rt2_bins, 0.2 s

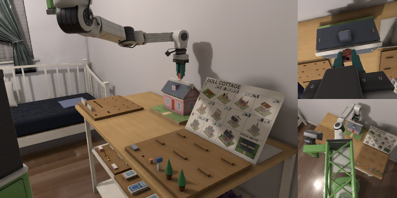R 949 -182 1052, 0 0 -100, -48 -88 0, 25. Base. Camera -332 -711 1314, 82 49 -29, 50 -86 -3

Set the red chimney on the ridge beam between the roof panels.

0 129 128 126 126 128 126 255 128 128 128
